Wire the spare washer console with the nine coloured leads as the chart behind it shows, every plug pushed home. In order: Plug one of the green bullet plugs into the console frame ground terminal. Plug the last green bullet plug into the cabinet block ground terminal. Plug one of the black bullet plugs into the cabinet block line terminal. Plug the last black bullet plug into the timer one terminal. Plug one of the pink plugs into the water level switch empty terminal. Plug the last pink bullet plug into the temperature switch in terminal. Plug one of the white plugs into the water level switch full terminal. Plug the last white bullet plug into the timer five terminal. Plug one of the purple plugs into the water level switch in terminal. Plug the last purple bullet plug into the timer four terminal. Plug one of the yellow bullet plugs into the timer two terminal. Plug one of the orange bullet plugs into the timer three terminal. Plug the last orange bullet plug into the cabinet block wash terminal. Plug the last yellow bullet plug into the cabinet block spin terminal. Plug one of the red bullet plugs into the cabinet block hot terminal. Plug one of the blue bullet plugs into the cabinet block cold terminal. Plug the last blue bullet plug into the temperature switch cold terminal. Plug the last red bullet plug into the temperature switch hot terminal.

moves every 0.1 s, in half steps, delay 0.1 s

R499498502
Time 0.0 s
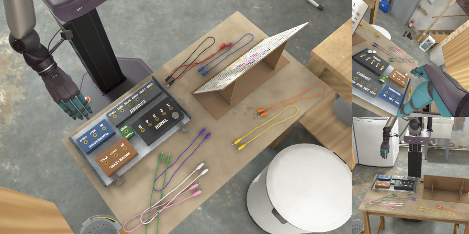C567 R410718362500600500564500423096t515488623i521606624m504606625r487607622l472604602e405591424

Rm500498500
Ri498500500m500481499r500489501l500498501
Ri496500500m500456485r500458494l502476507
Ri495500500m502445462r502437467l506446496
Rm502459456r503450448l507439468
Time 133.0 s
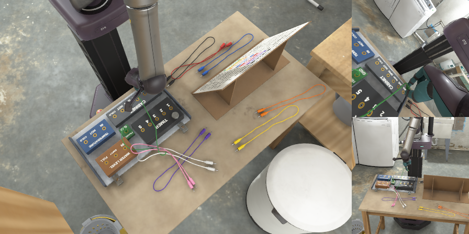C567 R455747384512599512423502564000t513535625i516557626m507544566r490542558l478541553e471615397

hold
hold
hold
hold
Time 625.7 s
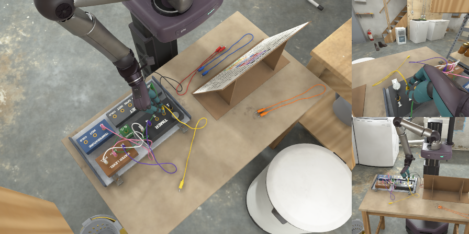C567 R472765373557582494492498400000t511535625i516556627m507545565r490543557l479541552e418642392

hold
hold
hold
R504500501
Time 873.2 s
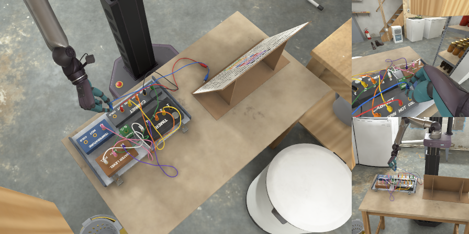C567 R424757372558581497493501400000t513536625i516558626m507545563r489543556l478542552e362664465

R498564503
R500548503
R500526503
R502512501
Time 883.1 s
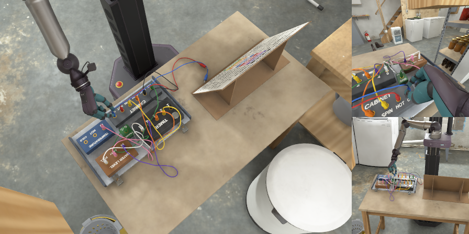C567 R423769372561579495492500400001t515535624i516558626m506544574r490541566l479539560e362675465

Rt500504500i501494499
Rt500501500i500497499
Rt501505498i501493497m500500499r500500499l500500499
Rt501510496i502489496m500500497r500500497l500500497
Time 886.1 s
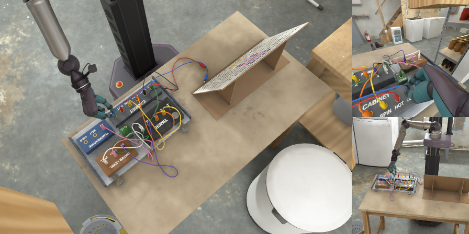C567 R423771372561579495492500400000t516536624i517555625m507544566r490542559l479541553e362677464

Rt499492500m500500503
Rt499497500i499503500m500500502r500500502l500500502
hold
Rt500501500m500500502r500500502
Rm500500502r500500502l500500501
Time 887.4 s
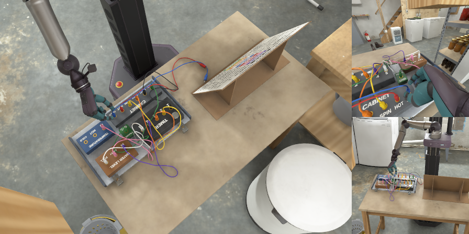C567 R422770372561579495492500400011t515529624i515565625m507544574r490540566l479539560e362677465

R480426501505486503500
R484416498510474507500
R491412496513464509500
R500412497516458512500
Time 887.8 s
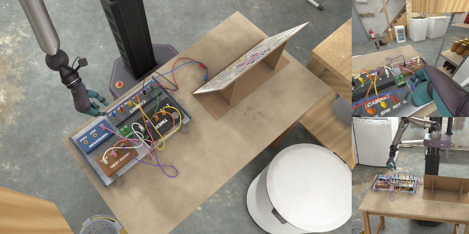C567 R419758372559581503501503400011t515529624i515565625m507544574r490540566l479539560e363662462

R507414500515456513500
R520422507514456515500
R532432513514454515500
R545446522513454516500e548436460
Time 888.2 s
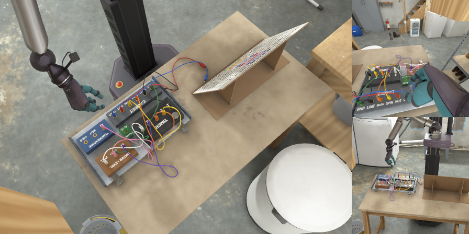C567 R420744373549584524525512404011t515529624i515565625m507544574r490540566l479539560e370644454

R555460529512454518500
R562474534509456519500
R565484536506456519500
R566490539505456521500
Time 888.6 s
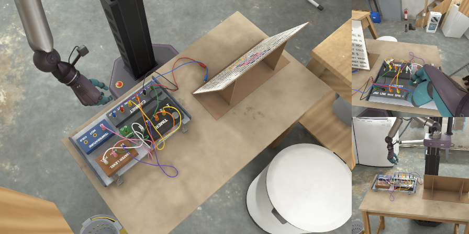C567 R428738378532586540547522415011t515529624i515565625m507544574r490540566l479539560e379634447

R566494539503454520500
R567496540501454520500
R567498540501456520500
R566498542495456521500
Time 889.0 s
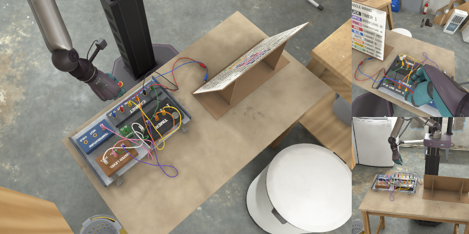C567 R439737385510588547565530430011t515529624i515565625m507544574r490540566l479539560e388627440

R566498542493456520500
R566498542492456519500
R565498543490456517500
R565498543487456518500
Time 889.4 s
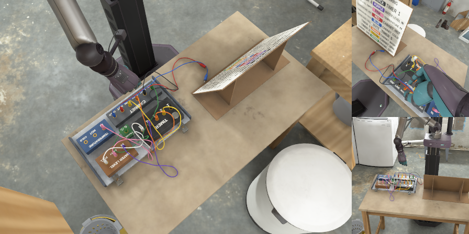C567 R449737391488589544577536447011t515529624i515565625m507544574r490540566l479539560e398621435

R564498545484456516500
R565500546482456515500e559468490
R564502548482456512500e557472492
R563504547480456508500
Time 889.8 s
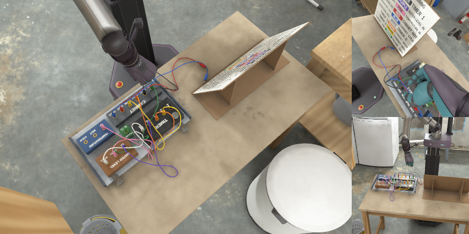C567 R459737398470591530585540465011t515529624i515565625m507544574r490540566l479539560e409615433

R561506545478456507500
R560506547476456503500
R560506547476458500500
R557508548475458497500
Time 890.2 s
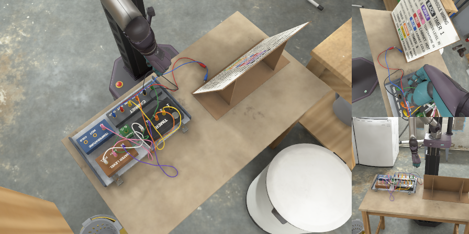C567 R469738404462592509590539483011t515529624i515565625m507544574r490540566l479539560e419610432

R557510548476458495500
R555512546476458493500
R555512546478458489500
R554512545478458487500
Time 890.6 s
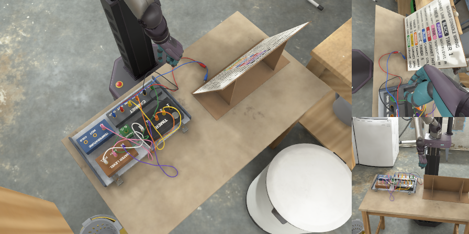C567 R479740411465593487593536500011t515529624i515565625m507544574r490540566l479539560e431606432

R551514546479458485500
R549514545480458483500
R550514543481458482500
R550514543482458480500
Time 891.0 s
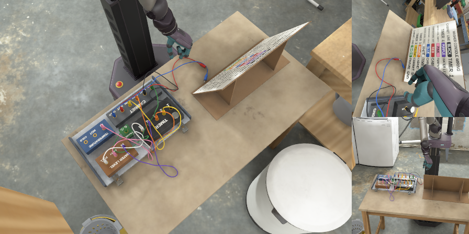C567 R488743417478592469594529519011t515529624i515565625m507544574r490540566l479539560e446603434

R549514542483460478500
R549516542485460477500
R547518541487460476500
R547522541488458475500
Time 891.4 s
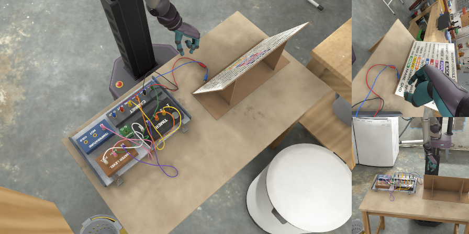C567 R498745424499590457590520539011t515529624i515565625m507544574r490540566l479539560e458605433

R547528538490458476500
R543536536491458474500
R540546533492460473500
R532558527495460472500
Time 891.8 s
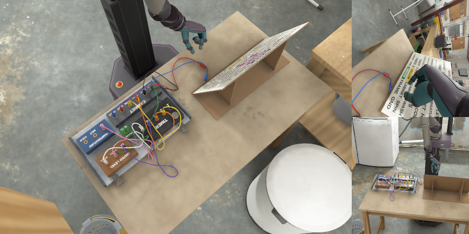C567 R507750430522586454580511559011t515529624i515565625m507544574r490540566l479539560e462613426

R525568523497460473500
R517576514498466479500
R509580511497472483500
R503572507498484489500
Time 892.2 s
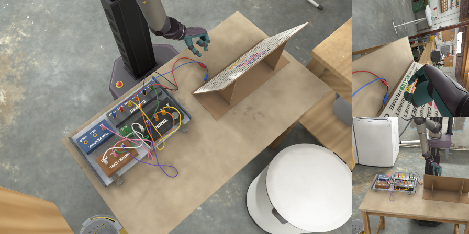C567 R512762433543581460566502575011t515529624i515565625m507544574r490540566l479539560e463630415

R499558504
R499536502
hold
hold
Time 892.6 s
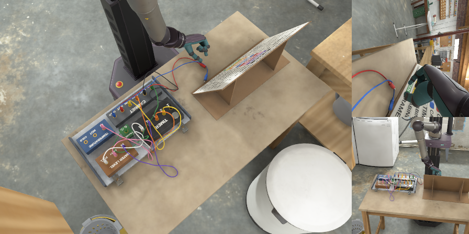C567 R513771434548579462562500578011t515529624i515565625m507544574r490540566l479539560e464643409

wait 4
R496500502
hold
hold
hold
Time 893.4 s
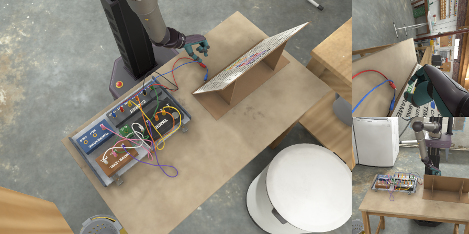C567 R512771434548579462563500578011t515529624i515565625m507544574r490540566l479539560e464644409

R491484506
R486466510
R481444513
R481428516502500501500
R486422512503506502500
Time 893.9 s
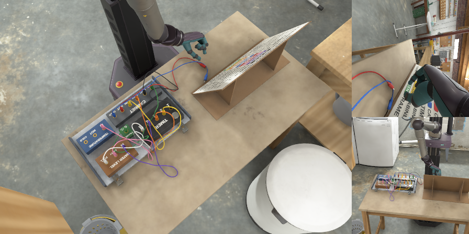C567 R511767435548579462563500578011t515529624i515565625m507544574r490540566l479539560e463639410

R494426505508514506500
R501450496513524506500
R508476489517534510500
R509496484516540512500
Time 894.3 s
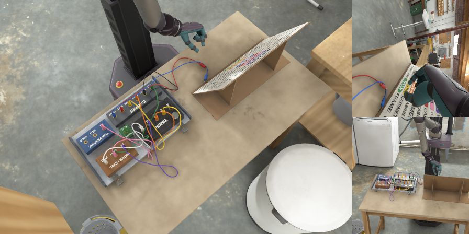C567 R509755436544581462568498574011t515529624i515565625m507544574r490540566l479539560e461626416

R510504483515544513500
R507508483511544512500
R507510483506546512500
R507510480502546511500
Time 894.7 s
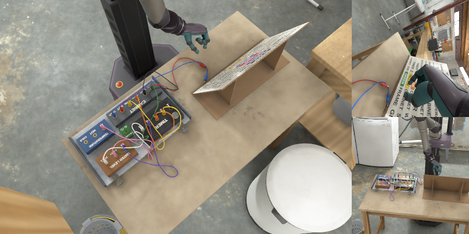C567 R510756433528588461584498555011t515529624i515565625m507544574r490540566l479539560e463624418

R507510476499546509500
R506510475494546505500
R504512473489546505500
R504512473484546501500e564526511
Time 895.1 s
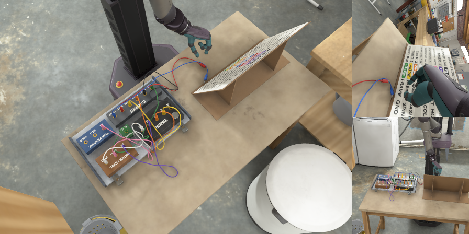C567 R511758429512589456595502531011t515529624i515565625m507544574r490540566l479539560e471624420

R505514472481546499500
R505516472477542494500
R504520473476538493500
R502538480479528492500
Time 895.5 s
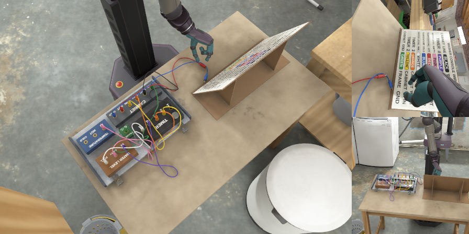C567 R512760424499585447600503505011t515529624i515565625m507544574r490540566l479539560e481629422

R499554487486518495500
R497558493492508497500
R497550498
R497530500
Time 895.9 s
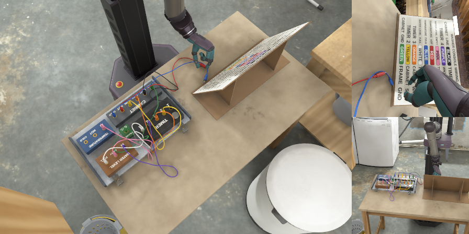C567 R512767420495579440600500491011t515529624i515565625m507544574r490540566l479539560e489642419

hold
R499504502
hold
hold
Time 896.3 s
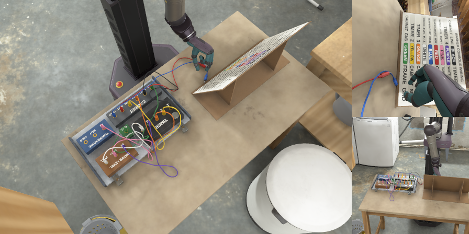C567 R512771420495579439600500491011t515529624i515565625m507544574r490540566l479539560e490647419

hold
R504508501488500499500
R512516501478502499500
R515524503470502498500e544576511
R513524502465502497500
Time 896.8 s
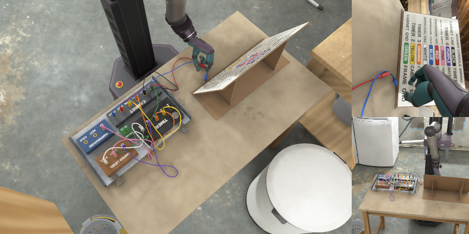C567 R513773420495576435600499491011t515529624i515565625m507544574r490540566l479539560e493651419

R509528504463500496500
R506530502466500496500
R503536502477500498500
R499540502
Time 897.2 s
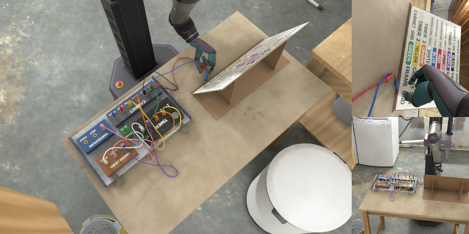C567 R515777420496562421599496491011t515529624i515565625m507544574r490540566l479539560e500665422

R499538502
R497534500498500499500
R497524500
R497518500
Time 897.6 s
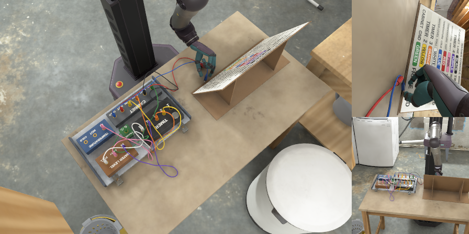C567 R516783420496557418599495491011t515529624i515565625m507544574r490540566l479539560e502674424

R493508503
R489504505
R484500508
R483500510
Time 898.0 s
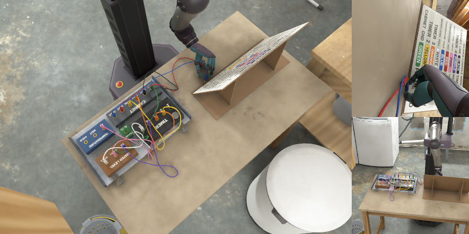C567 R515785420496557418599494491011t515529624i515565625m507544574r490540566l479539560e502677424

R480500511
R481502509
R488502506
R499502502
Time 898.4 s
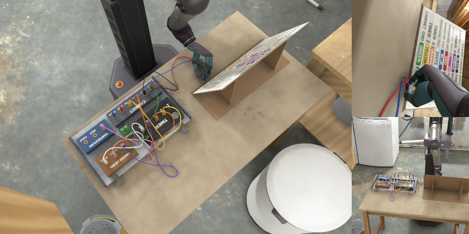C567 R512785422496557418599494491011t515529624i515565625m507544574r490540566l479539560e502678424

hold
hold
hold
hold
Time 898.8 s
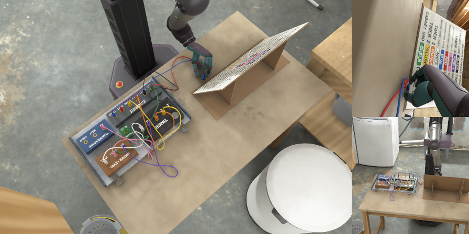C567 R512786422496557418599494491011t515529624i515565625m507544574r490540566l479539560e502679424

hold
hold
R497486500
R498472499e496472492
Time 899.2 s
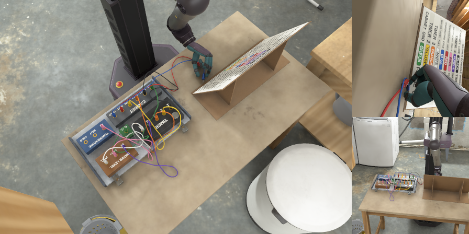C567 R512786422496557418599494491011t515529624i515565625m507544574r490540566l479539560e502679424

R500456497509500501500e485440482
R499448494520500502500
R499446492532500503500
R497448490538500502500
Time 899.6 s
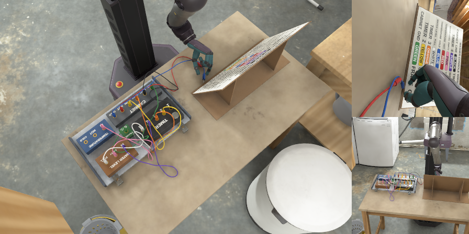C567 R513780422496561421599496491011t515529624i515565625m507544574r490540566l479539560e500671422

R497452490537498504500
R496458492532498503500
R496472495520498502500
R497486498512500501500
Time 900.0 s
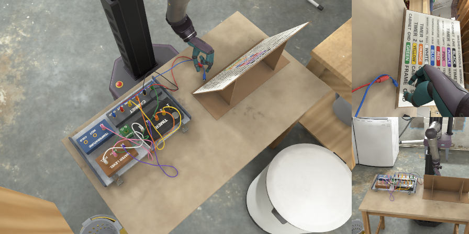C567 R512773420495576435600499491011t515529624i515565625m507544574r490540566l479539560e493651419

hold
hold
hold
hold
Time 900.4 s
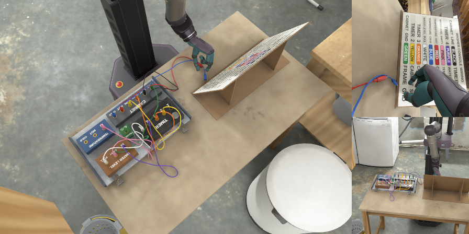C567 R512771420494579439600500491011t515529624i515565625m507544574r490540566l479539560e491647419

hold
R503508500491490499500
R506518499482480497500
R506526499476472495500
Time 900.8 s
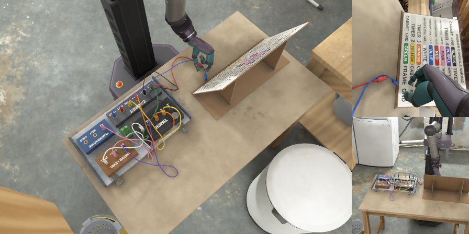C567 R513772420496577437600500494011t515529624i515565625m507544574r490540566l479539560e491648419

R504526501475468494500
R502524501476466493500
R502524501475466490500e511566498
R499528502475466490500
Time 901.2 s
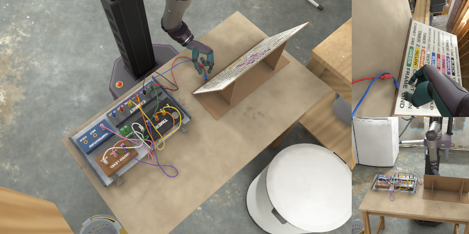C567 R514776420511568427599497512011t515529624i515565625m507544574r490540566l479539560e495658419

R497532500478470489500
R496536502484478491500
R497540500
R497538500
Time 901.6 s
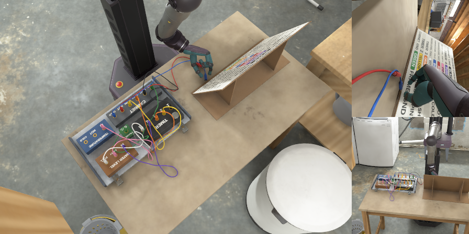C567 R515781419527558423596494529011t515529624i515565625m507544574r490540566l479539560e497669420

R499534502
R499526502
R499518502
hold
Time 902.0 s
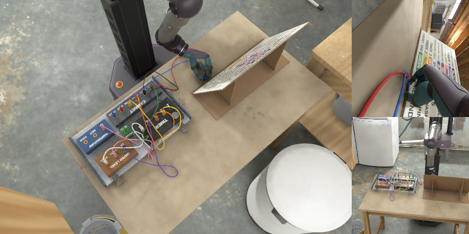C567 R515786419528557423595494530010t512529624i515565625m507544574r490540566l479539560e497676420

Rt504500501
Rt504504500i501496500
hold
Rt504505500i501495500
Ri501494500
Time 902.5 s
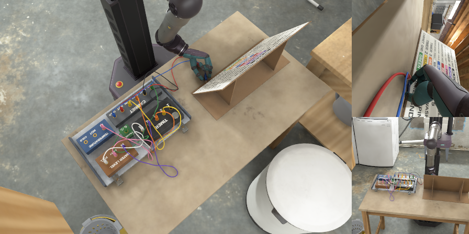C567 R515787420528556422595493530009t512530624i515564626m507544574r490540566l479539560e497677420

Rt503505500i501494500
Rt503505500i501493499
Rt503505500i501491499
Rt503505500i501491499
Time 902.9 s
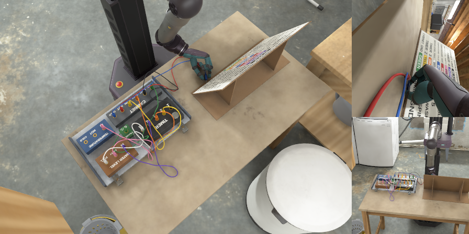C567 R515786420529556422595493530004t512534624i515562626m507544574r490540566l479539560e497677420

Rt503505500i502490499
R495508497t503502499
Rt503506498i502489496m500500499r500500499l500500499
Rt503509497i502485495m500500497r500500497l500500497
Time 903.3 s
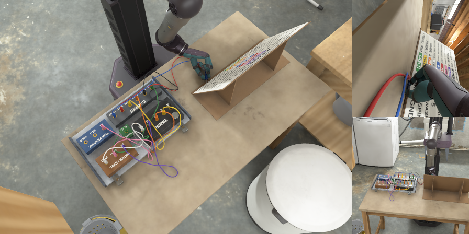C567 R515786420529556423595493530001t512536625i515560628m507544574r490540566l479539560e497677420

Rl501500497
Rm500500497r500500497
Rm500500497r500500497l501501497
hold
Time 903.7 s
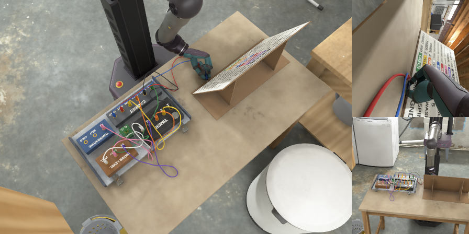C567 R516786420529556423595492530000t513538624i515560627m507544571r490540563l479539557e497677420

Ri503485495m500500497r500500497l500500498
Rm500500497r500500497l500500498
hold
R492504497m500500497r500501498l500501498
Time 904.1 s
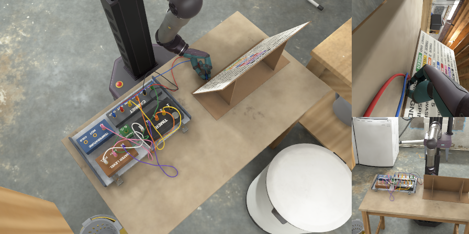C567 R516786420529556423595492530000t513538624i515560627m507544567r490540560l479539554e497677420

R492498497
R494492498
R493488500m500501498r499501499l500501499
R495482504
